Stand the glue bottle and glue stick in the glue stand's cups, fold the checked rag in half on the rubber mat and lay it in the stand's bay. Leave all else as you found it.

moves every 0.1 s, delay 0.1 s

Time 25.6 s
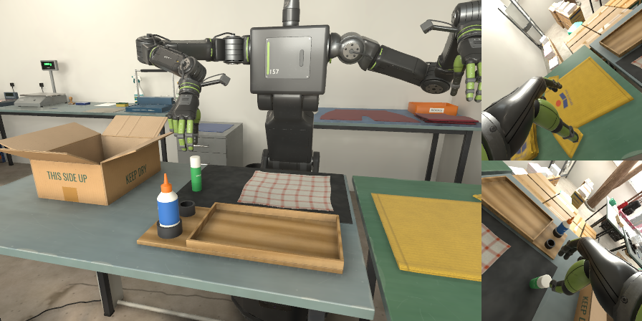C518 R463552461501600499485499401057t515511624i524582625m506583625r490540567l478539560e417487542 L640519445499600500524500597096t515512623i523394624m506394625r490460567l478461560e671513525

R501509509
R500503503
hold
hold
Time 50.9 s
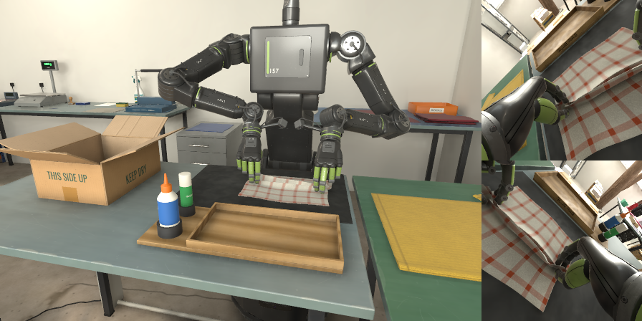C518 R508588478500600499487499401002t516536622i523554624m506552623r490540559l479540553e440516516 L558589461499600500533500595014t514465625i524442625m506428625r490460566l478461560e635553518

Rt500509498m500495499r500501498 Lt501488496i499507499m500506499r500500498l501499498
Ri499494499m499494499l500501499 Lt502482493i498510497m500509498r500500497
Rt500510497i499493498m499494498r500501499l500501499 L500502500t502480493m500509498l501500497
Rt500511497m499493498r499501499 Li498508497r500500497l501500497
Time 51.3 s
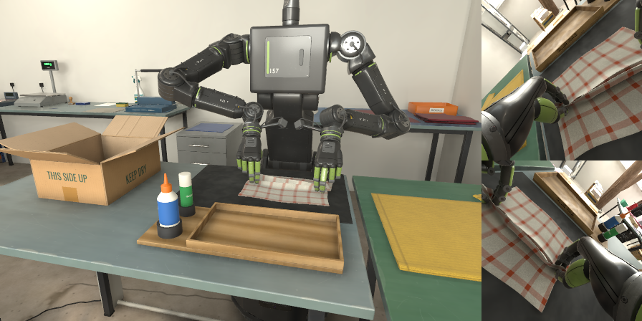C518 R509588478500600499487499401000t516536623i522552624m506550624r490541557l478541551e440516516 L558589461499600500532501595003t515459624i524445625m506437623r490460564l479461557e635553518

R499502502t500512497i499493498 L501501501t502485494i498509497r500500497
Rr500501499 Lr500500497l500500498
Rt501514496i499493498m500493497 Lt502485494r500500497l500500498
Ri499492497 Lm500502499l500500498
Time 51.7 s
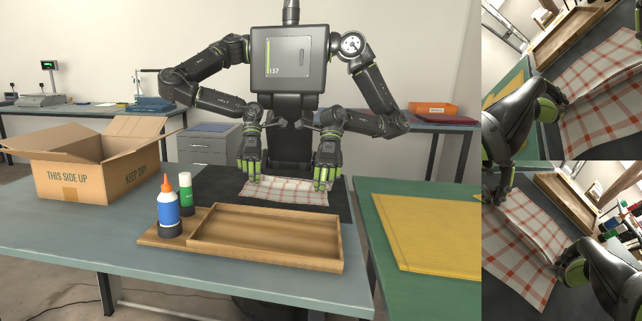C518 R509588478500600499487499401000t516536623i523551625m505550624r490542556l478542551e440516516 L558589461499600500533501595002t515458624i524445626m506438623r490460560l479461555e635553518

Lr500499497l500499498
R499502502t500513496i499493498 L501500501t502486495l500499498
R499501502 L501499501t502487495m500501500
R499500502t500512496 Li498509497r499499499l500499499
L500498501
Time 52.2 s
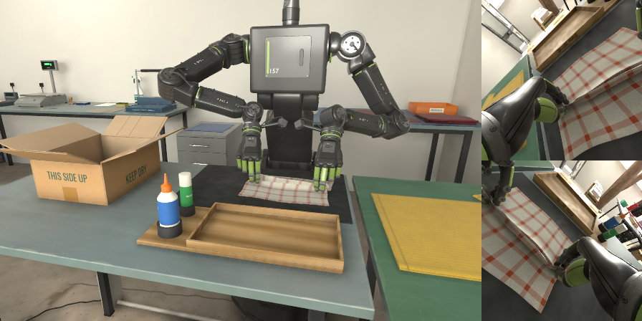C518 R508587477500600499487499401000t517535624i524550625m506549625r490543556l478542551e440515516 L558589461499600500532501595001t515458624i524445626m507438623r490459557l479460552e635553518

R500498502 L500496501t502488496l500499499
R500496502 L500494501r500499499
R499489499500502500500m500493497 L500488499500502500500
R499482496501504500500 L499482498500504499500r500499499
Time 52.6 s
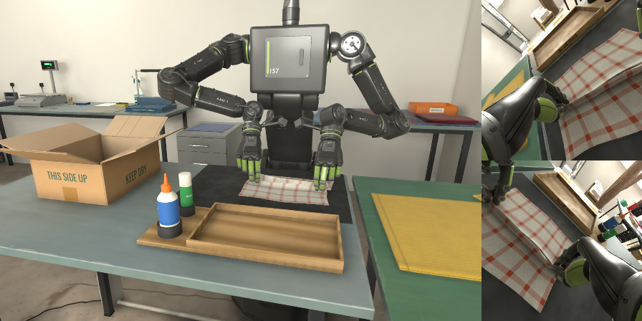C518 R508587478500600500487500401000t517536624i524550625m506548624r490543556l478542551e440515516 L558588461500600500532500595001t515457624i524445626m507437624r490458557l478458551e635553518

R499480494501505500500 L499480498500505499500
R499482495501505500500 L499482498500504499500
R499488497 L499489499500503500500
hold
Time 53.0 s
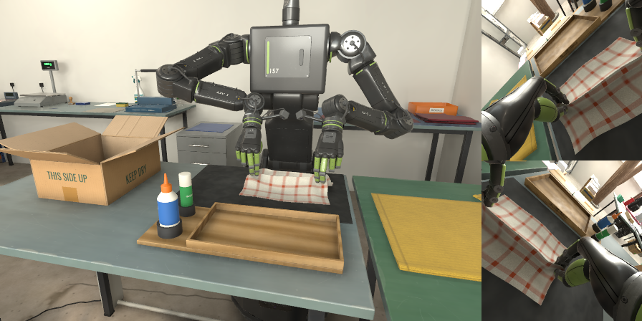C518 R508579475500600501480501402000t517536624i524549625m508548625r490543556l478542551e440512514 L557580460501600500538500592001t515457624i524445626m507437624r490457556l478458551e635551513

R500499501 L500499501500500500500
hold
hold
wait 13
R498492492499500500500e499491497 L498492493
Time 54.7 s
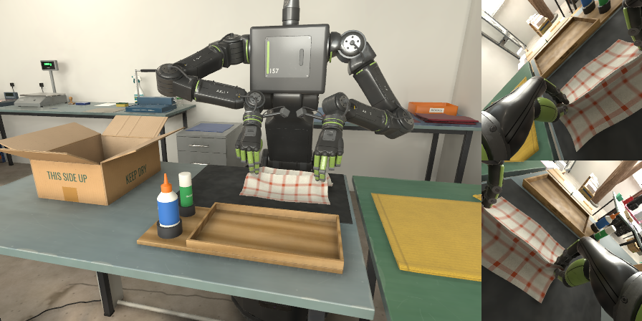C518 R508579475500600501480501402000t517536624i524549625m508548625r490543556l478542551e440512514 L557580460500600500539500592001t515457624i524445626m507437624r490457556l478458551e635551513

R495485482498499501500 L496485483499499500500
R493479473498499501500 L493480475498499501500
R491477469498499500500 L492477472498499501500
R491474466497498500500e497480496 L492474470497498500500
